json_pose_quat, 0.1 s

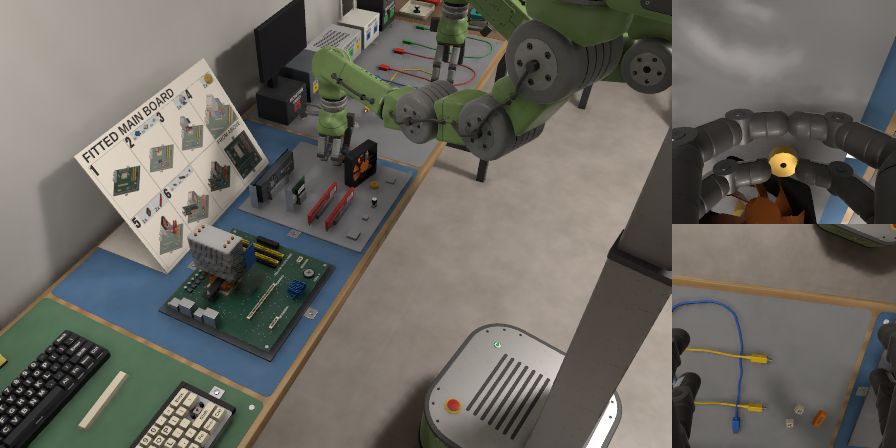R 479 -237 184, 0 0 -100, -34 94 0, 126, tips 18 -74 147, 18 74 147, -18 74 147, -18 -74 147. L 604 56 38, 0 0 -100, 37 -93 0, 0, tips 18 9 130, 18 -4 130, -18 -16 130, -18 16 131. Base. Camera -146 958 930, 46 -56 -69, -78 -63 -2
{"right": {"position": [0.479, -0.237, 0.184], "rotation": [0.001, 0.175, -0.985, 0.001], "gripper": 0.126, "thumb": [0.018, -0.074, 0.147], "index": [0.018, 0.074, 0.147], "middle": [-0.018, 0.074, 0.147], "ring": [-0.018, -0.074, 0.147]}, "left": {"position": [0.604, 0.056, 0.038], "rotation": [0.001, 0.982, 0.188, 0.000], "gripper": 0.000, "thumb": [0.018, 0.009, 0.130], "index": [0.018, -0.004, 0.130], "middle": [-0.018, -0.016, 0.130], "ring": [-0.018, 0.016, 0.131]}, "base": [0.000, 0.000, 0.000]}

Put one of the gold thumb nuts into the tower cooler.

{"left": {"position": [0.603, 0.061, 0.041], "rotation": [0.001, 0.981, 0.192, 0.000], "thumb": [0.018, 0.008, 0.129], "index": [0.018, -0.002, 0.128], "middle": [-0.018, -0.013, 0.129], "ring": [-0.018, 0.013, 0.129]}}
